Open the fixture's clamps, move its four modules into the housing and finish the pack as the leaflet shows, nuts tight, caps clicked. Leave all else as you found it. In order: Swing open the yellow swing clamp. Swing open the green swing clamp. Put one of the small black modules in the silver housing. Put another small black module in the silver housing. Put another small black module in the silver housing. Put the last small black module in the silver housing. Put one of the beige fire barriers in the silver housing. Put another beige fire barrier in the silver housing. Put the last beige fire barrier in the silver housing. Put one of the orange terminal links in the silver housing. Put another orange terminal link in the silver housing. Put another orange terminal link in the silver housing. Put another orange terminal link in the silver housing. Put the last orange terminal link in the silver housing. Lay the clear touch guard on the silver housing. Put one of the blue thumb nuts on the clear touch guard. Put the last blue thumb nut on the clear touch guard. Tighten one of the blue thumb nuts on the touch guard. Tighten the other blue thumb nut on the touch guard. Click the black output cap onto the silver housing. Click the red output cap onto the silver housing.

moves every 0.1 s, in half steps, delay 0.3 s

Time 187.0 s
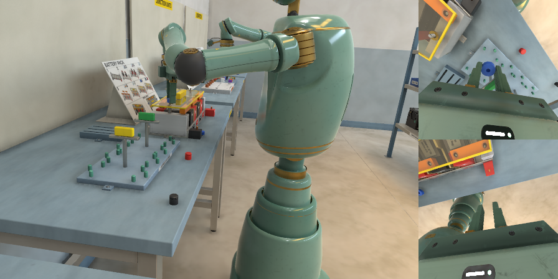C518 R522546659500600500517500599020e585505693 L469561541500600500535500406028e489523473

L485490600
L486492596e496498596
L489494577502498502500e501502577
L493496552e503500552
L496496525
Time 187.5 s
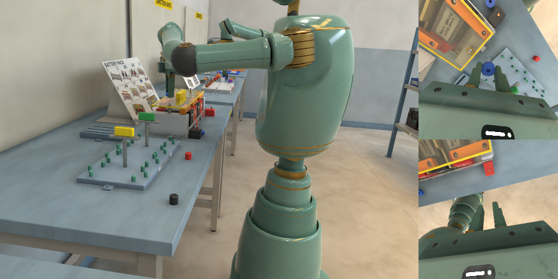C518 R522547660500600500517500599020e585505693 L465559565501600499535499406028e485520498

hold
L500500500
L500500500
L502502500
L502514502
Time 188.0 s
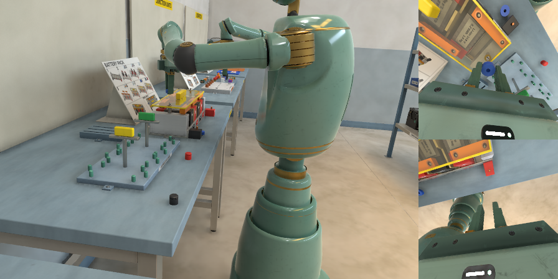C518 R522546659500600500517500599020e585505693 L464559572500600500536500407028e485520505

L503528504500502500500
L503530504
L500528500
L500520500
L502514500
